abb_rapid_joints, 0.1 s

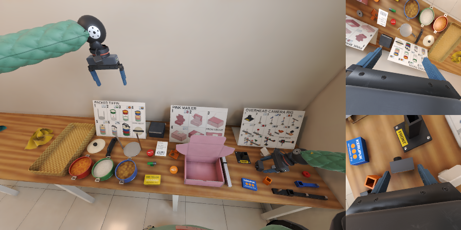R joints 58 87 -109 96 -45 33 -102, 477 -641 40, 18 50 -85, 94 -34 -1, 74. L joints 97 54 -85 114 98 -98 61, 699 243 565, 0 0 -100, 0 100 0, 110. Torso joints 862. Base. Camera 144 -9 865, 72 -5 -69, -7 -100 0
T_ROB_R: MoveAbsJ [58.1,87.0,-108.8,95.7,-45.1,33.1,-101.7], vmax, fine, tool0;
T_ROB_R: g_MoveTo 74.2;
T_ROB_L: MoveAbsJ [97.5,54.0,-84.9,113.8,98.4,-98.2,60.7], vmax, fine, tool0;
T_ROB_L: g_MoveTo 110.0;
Set_torso [861.8];
Set_base [0.0,0.0,0.0];

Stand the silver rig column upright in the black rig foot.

T_ROB_R: MoveAbsJ [58.7,89.0,-107.8,96.5,-45.9,35.0,-101.1], vmax, fine, tool0;
